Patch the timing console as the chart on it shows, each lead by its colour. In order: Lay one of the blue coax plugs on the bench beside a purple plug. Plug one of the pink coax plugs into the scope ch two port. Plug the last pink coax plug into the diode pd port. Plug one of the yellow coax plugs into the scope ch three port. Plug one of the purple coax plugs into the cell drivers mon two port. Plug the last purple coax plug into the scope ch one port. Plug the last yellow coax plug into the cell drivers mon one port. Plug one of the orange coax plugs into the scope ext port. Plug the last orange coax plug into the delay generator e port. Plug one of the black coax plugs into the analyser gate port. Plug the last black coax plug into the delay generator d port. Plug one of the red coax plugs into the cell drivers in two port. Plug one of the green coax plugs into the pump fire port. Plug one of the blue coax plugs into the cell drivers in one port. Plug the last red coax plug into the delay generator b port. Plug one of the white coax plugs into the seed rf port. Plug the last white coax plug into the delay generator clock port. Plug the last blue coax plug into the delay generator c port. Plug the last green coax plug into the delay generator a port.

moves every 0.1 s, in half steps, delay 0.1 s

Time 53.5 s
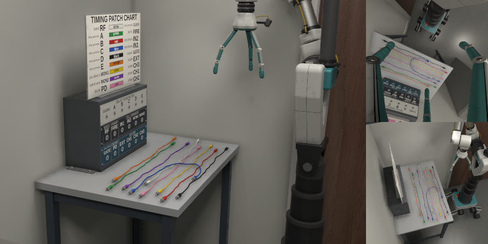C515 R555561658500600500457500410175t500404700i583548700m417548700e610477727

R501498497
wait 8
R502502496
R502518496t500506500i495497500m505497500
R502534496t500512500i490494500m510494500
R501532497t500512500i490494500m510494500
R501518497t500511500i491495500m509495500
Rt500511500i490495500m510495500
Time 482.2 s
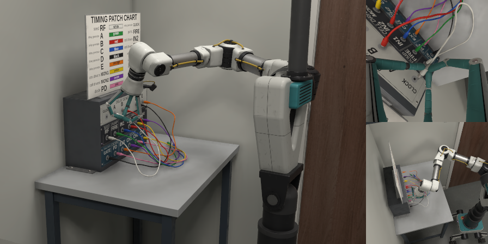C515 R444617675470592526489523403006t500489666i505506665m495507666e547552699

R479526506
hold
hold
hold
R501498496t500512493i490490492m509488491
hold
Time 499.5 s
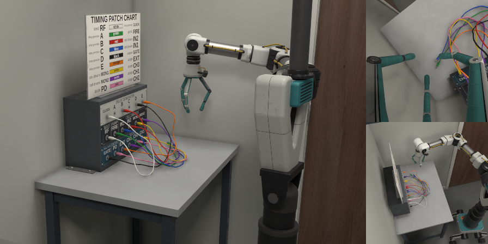C515 R513619748500600500401500487063t500462691i533519691m467519691e599557715

R505530512t500511487i491495487m508495486
R505530512500498500500t500510496i491495496m508495495
R504530511t500506499i495497499m506497499
R504530511t500505500i495497500m505498500
R504530511t500502499i498499499m502499499
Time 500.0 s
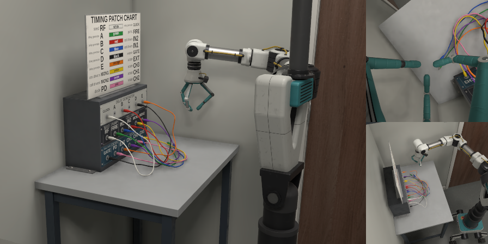C515 R514626752500600500401500486030t500479667i518510668m481510667e599560715

R504530511t500504498i495497498m505497498
R504532511t500501499i498499499m502499499
R504532511t500504499i496498498m504498498
R499532507502498501500t500499501i502501501m499501501
R497534503t500499502
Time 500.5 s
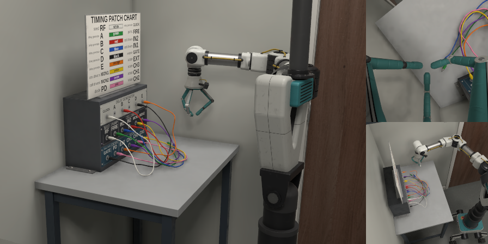C515 R515633755500600500401500486020t500483666i514508666m486508666e598562715

R497536500e494508500
R496536499
R496534499501498498500
R496534499
R496536499
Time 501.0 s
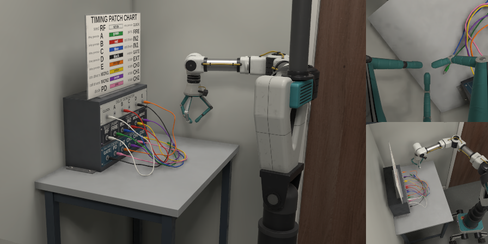C515 R514641756500600500401500485023t500482668i516509667m485509667e597564715

R493536499
R491536498
R490536496500498500500
R484536494
R475536492
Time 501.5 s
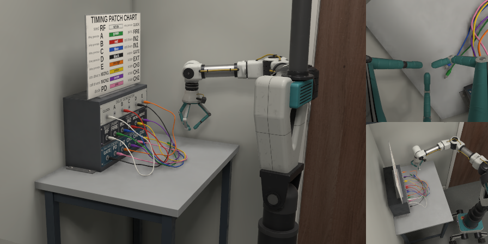C515 R512649756500600500401500484023t500482668i516509667m485509667e595567715

R471536488500498500500
R468534488
R468530485502498501500
R469526484
R467520480
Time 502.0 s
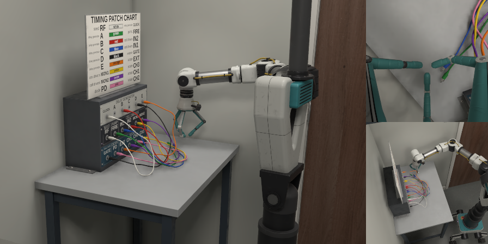C515 R506657755501600500402501482023t500482668i516509667m485509667e588570714

R466512475e467504495
R466508475
R467506474
R467506474
R470506474
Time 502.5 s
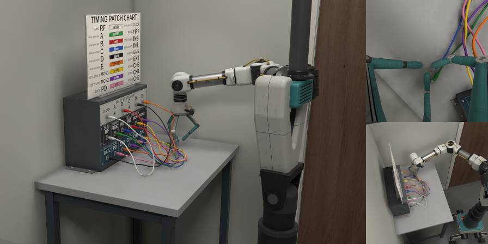C515 R499661751500600501402500482023t500482668i516509667m485509667e583571713

R477502480
hold
R497498495
hold
hold
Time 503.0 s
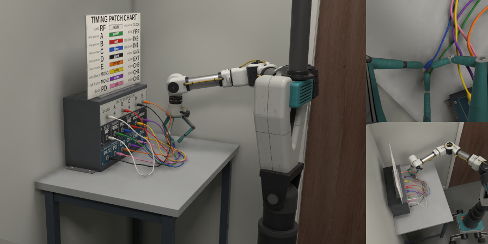C515 R495662748500600501402500482023t500482668i516509667m485509667e579572713

R498502490
R495506485
R496512483
R496514486
R499514492
R500514494
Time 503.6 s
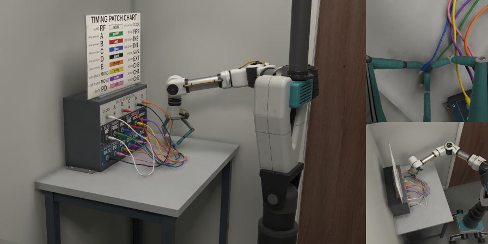C515 R494664746500600501402500482023t500482668i516509667m485509667e579573713

R500512497
R503510497i500500501
hold
Rm499500501
hold
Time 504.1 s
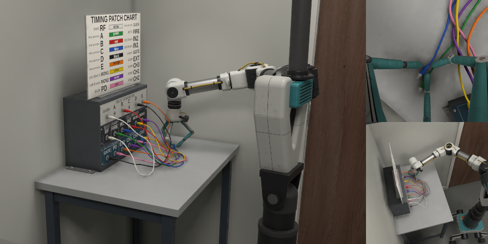C515 R494667746500600501402500482023t500482668i516509668m485509667e578574712

R500500497
hold
Ri499501500m498500502
hold
hold
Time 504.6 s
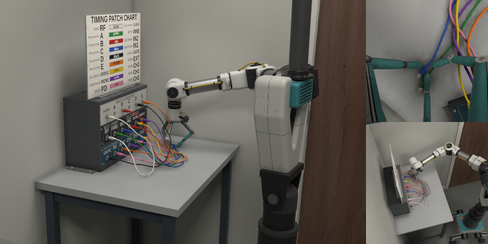C515 R494667745500600501402500482023t500482668i516509668m485509667e578574712

R504496498
R504494498m498500502
R506492500i501499500
R507494501m498500501
R508498499
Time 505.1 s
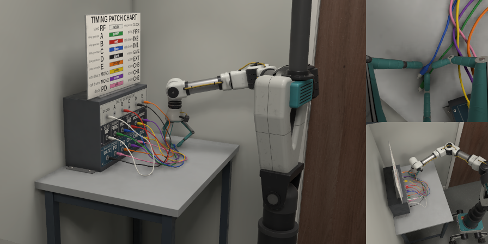C515 R494667746500600501402500482023t500482668i515510668m484509668e579574712

R507500498
R505502497m499500500
hold
R503502497
hold
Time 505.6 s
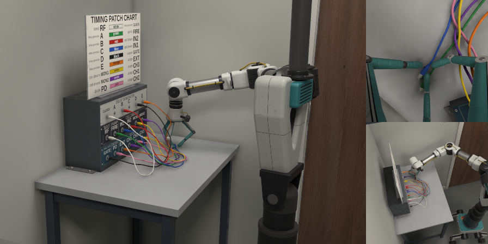C515 R495667746500600501402500482024t500482668i516509668m483509668e580574713

Rm500499500
hold
hold
Rm500500501
hold
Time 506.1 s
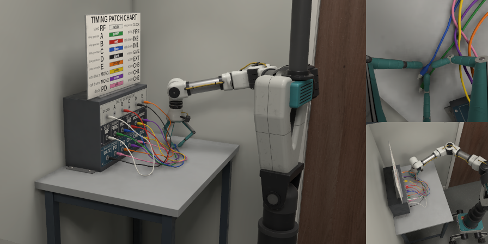C515 R495667746500600501402500482023t500482668i516509668m484509667e580574713

R503500500t500505500i495498500m504498501
R504498501
Rt500505500i495497500m504498501
R503498500t500505500i495497500m504497500
Rt500500499i495497500m499500500
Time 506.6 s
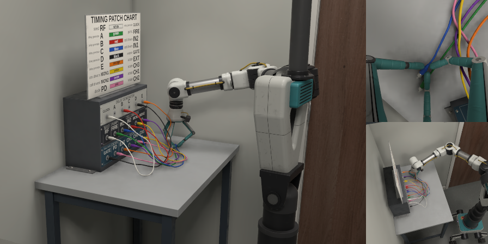C515 R495667746500600501402500482014t500487668i511507668m488508668e580574713

R501500498t500503498i497498498m502498498
Rt500507496i495496495m506495496
Rt500510495i492494494m509493495
Rt500510495i492494494m509493495
R500498497
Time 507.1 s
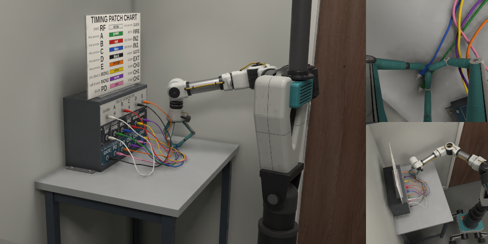C515 R496667746500600501402500482008t500489667i506506667m492508666e580574713

hold
hold
hold
hold
R508496497500504500500
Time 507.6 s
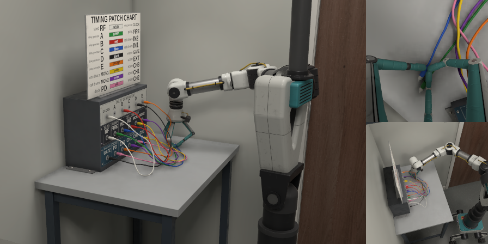C515 R496668746500600501402500482004t500491665i504505666m494508666e580574713

R517496496500506500500
R527496497500510500500
R532496496500512500500
R535496496500514500500
R535496496500514500500
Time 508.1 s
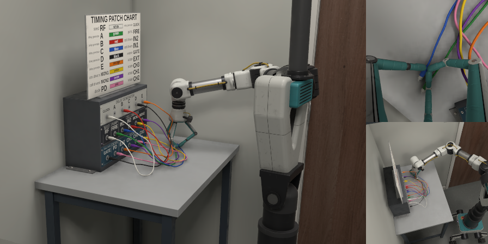C515 R499667746500600501401500487004t500491665i504505666m494508666e584574713

R534496498500514500500e531492504
R532498496500514500500
R527498497500512500500
R521498497500508500500
R513498498
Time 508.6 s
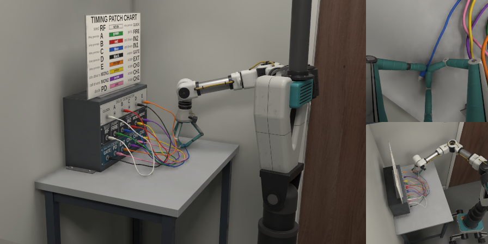C515 R506667746500600501400500497004t500491665i504505666m494508666e590573714

R505498497500502500500
hold
hold
hold
Ri495494496
Rt500503499i499496498m502494497
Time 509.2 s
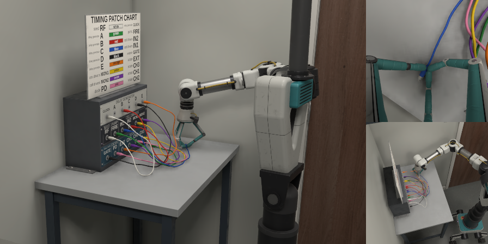C515 R507668746500600500400500499004t500491665i504505666m494508666e592573714

Rt500496501i506500500m495498500
Rt500491502i511503501m491501501
R503496497t500492502i511505502m490502501
hold
Ri502501500m498501500
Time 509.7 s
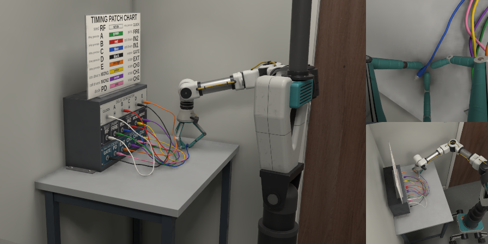C515 R507668746500600500400500499022t500482667i515509667m485509667e592573714

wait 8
R498496499500496500500
R497496503500490500500
R496496505500486500500
R496498505500486500500
hold
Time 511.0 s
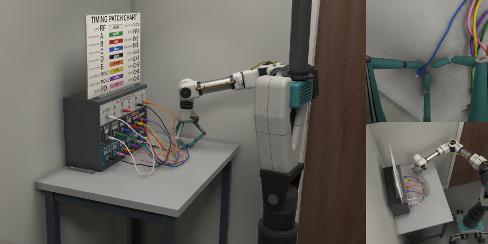C515 R507667747500600500400500495024t500482668i516509667m484509667e591573714

hold
R500496497500498500500
hold
hold
hold
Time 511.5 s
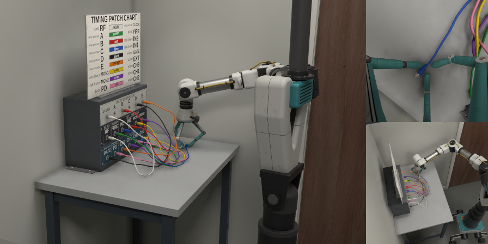C515 R506667747500600500400500490024t500482668i516509667m484509667e591573714

hold
R503496500500508500500
R503496500500516500500
R504498501500522500500
R504500501500520500500
R504498501500514500500
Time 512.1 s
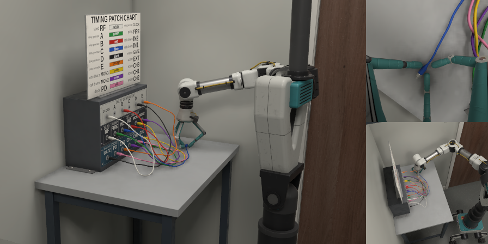C515 R507667748500600500400500499024t500482668i516509667m484509667e591573714

hold
hold
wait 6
Rt500505500i496498500m504498500
hold
Rt500505500i496498500m504498500
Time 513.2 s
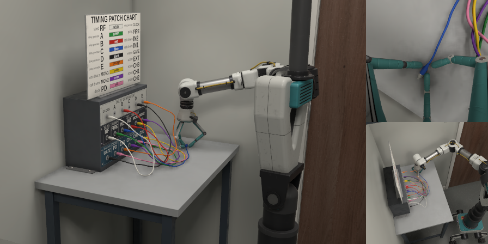C515 R507668748500600500400500503022t500483668i515508667m485509667e591573714

Rt500505500i496498500m504497500
Rt500500499i496498500m500499500
Rt500502498i499499499m501499499
Rt500506497i496497498m505496497
Rt500510496i493495496m509494495
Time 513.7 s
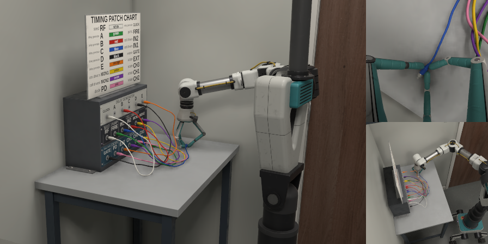C515 R507667748500600500400500503013t500487668i510506667m488507668e591573714

Rt500510495i492494495m510494495
Ri493494495m508493495
hold
Rt500509496
hold
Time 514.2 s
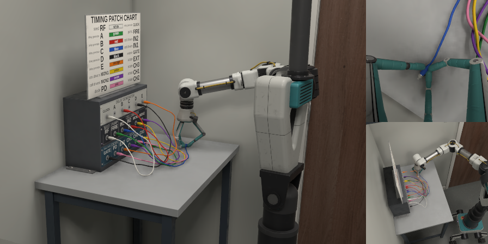C515 R507668748500600500400500503007t500489667i506507666m494508666e591573714

hold
hold
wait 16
R504484495t500511494i493493494m507491494
R509470489500496500500t500514492i489490491m511489491
R519452482502490501500
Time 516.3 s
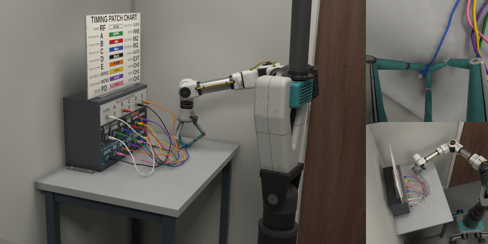C515 R507667748500600500400500503007t500489666i506507666m494508666e591573714

R528442471500484500500i489490492m511488491
R537430458501474498500
R540420445501466498500t500514493
R539412431501456498500e562468499
R533406423501450498500e555468498
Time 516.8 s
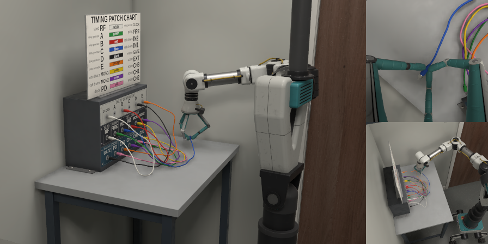C515 R513656742500600501401500490006t500490666i505507666m495508666e600569715

R520406416501444498500e537472497
R502408412503442497500e520474499
R484410412505440497500
R470414413508440497500
R455418421513440498500
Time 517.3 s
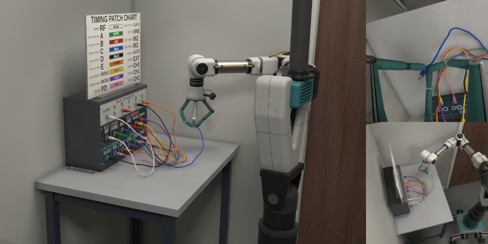C515 R516637726500600503412501452006t500490666i505507666m495509666e608563714

R443424432516440500500
R430430444520442504500
R420438454523444507500
R411440465525444508500
R407446472525446511500e444480497
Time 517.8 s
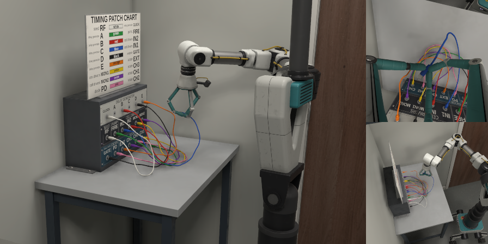C515 R503621713495599515440509420006t500490666i505507666m495509666e597558715

R400454484522448511500
R395464496519452514500
R389474509517456514500
R386486518515460513500
R394498522514466512500
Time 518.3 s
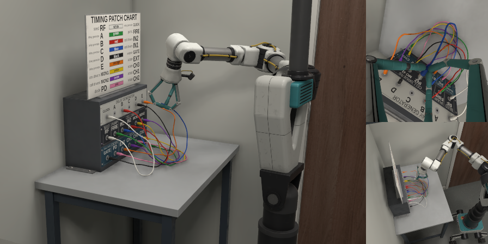C515 R481612712480595525472519406006t500490666i505507666m495509666e584555714

R405512521511472509500e453508491
R425530519506482508500
R443542517
R457548513
R467540511
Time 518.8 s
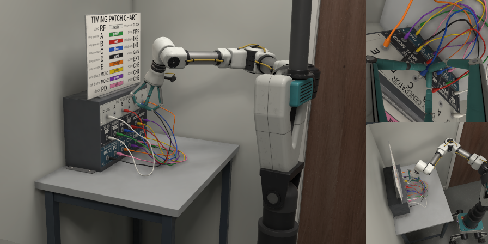C515 R461616716470592526488524404006t500490666i505507666m495509666e573557711

R479524506502500501500
hold
R497500497
hold
hold
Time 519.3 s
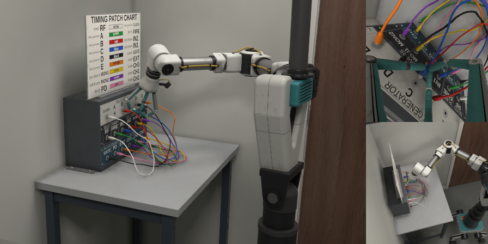C515 R456621718469591526488524404006t500490666i505507666m495509666e570560711

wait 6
R496494499
R490490499t500512495i491491493m509489493
R486488501t500511495i492491494m507490493
R487490499t500510495i493492494
R490490499t500510495i494492494m506491494
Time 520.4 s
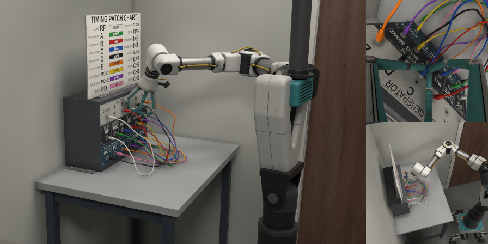C515 R455621719469591526488524404006t500490666i505507666m495509667e569560710

R493490499i494492495
R497488500500498503500t500509496
R499486502i494493495m505491495
R498482499502498504500
R498482496503500505500i494493495
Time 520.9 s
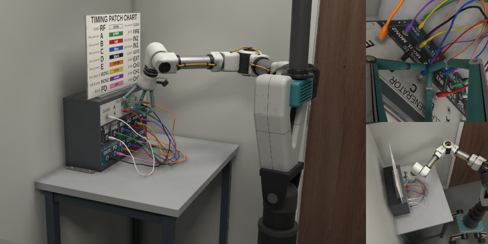C515 R454619719468591526489524404006t500490666i505507666m496509667e568560710

R497482492503498505500m504491495
R495484488505496504500
R495486485504492501500
R493490483506488502500
R492492485508488507500
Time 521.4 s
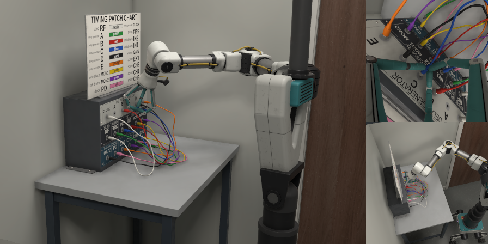C515 R453617718465590528490526404006t500490666i506507667m496509667e569559710

R492494488508490509500
R492496491506494508500
hold
hold
hold
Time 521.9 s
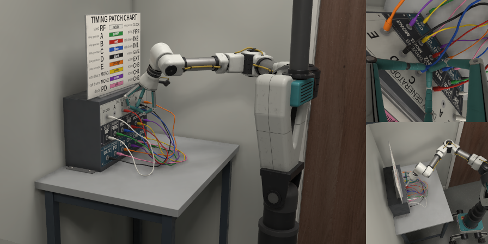C515 R453617717460587529495530405006t500490666i506507667m496508667e572560711

R491492492t500512494i491491493m507490492
R488490489t500518489i484486487m515485486
R485490490t500523484i478483481m521482480
R482490490t500524484
R480490493
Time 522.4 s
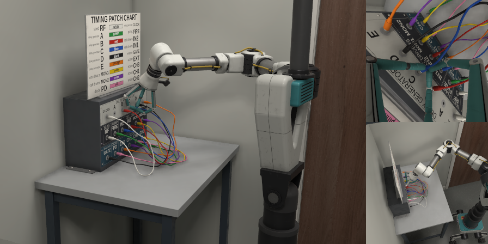C515 R452617717460587529494530405006t500490666i505508666m496509667e571560711

R477492493
R476492495
R474494493
R474494493
hold
